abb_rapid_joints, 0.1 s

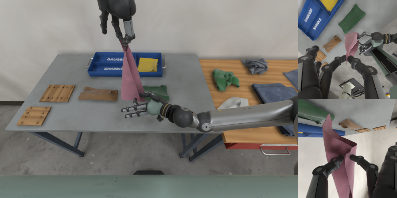R joints 67 45 -114 126 26 -27 -33, 484 50 172, 58 77 -26, -80 60 1, 13, tips 0 -18 144, 23 100 132, 0 13 146, -23 102 130. L joints 153 8 -129 95 -64 52 -153, 519 81 442, 12 9 -99, -75 -64 -14, 0, tips 0 9 145, 23 -78 145, 0 -7 148, -23 -77 145. Torso joints 807. Base. Head 0 54. Camera 128 -1 664, 58 0 -81, 0 -100 0
T_ROB_R: MoveAbsJ [67.0,45.3,-113.8,126.1,26.1,-27.2,-33.1], vmax, fine, tool0;
T_ROB_R: g_MoveTo 13.3;
T_ROB_R: Set_thumb [0.0,-17.7,144.5];
T_ROB_R: Set_index [23.0,100.1,131.5];
T_ROB_R: Set_middle [0.0,13.3,145.7];
T_ROB_R: Set_ring [-23.0,102.2,129.5];
T_ROB_L: MoveAbsJ [152.8,7.8,-129.4,95.0,-64.1,51.8,-152.6], vmax, fine, tool0;
T_ROB_L: g_MoveTo 0.0;
T_ROB_L: Set_thumb [0.0,9.3,145.5];
T_ROB_L: Set_index [23.0,-77.9,144.9];
T_ROB_L: Set_middle [0.0,-6.7,148.1];
T_ROB_L: Set_ring [-23.0,-77.5,144.8];
Set_torso [807.4];
Set_base [0.0,0.0,0.0];
Set_head [0.0,54.4];

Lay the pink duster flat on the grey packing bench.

T_ROB_R: g_MoveTo 14.8;
T_ROB_R: Set_thumb [0.0,-17.8,145.3];
T_ROB_R: Set_index [23.0,103.3,129.2];
T_ROB_R: Set_middle [0.0,15.1,146.4];
T_ROB_R: Set_ring [-23.0,102.8,128.8];
T_ROB_L: Set_thumb [0.0,-7.8,137.3];
T_ROB_L: Set_index [23.0,-78.8,145.0];
T_ROB_L: Set_middle [0.0,19.4,133.2];
T_ROB_L: Set_ring [-23.0,-77.6,144.7];
Set_base [0.2,0.0,0.0];
Set_head [-0.2,54.4];
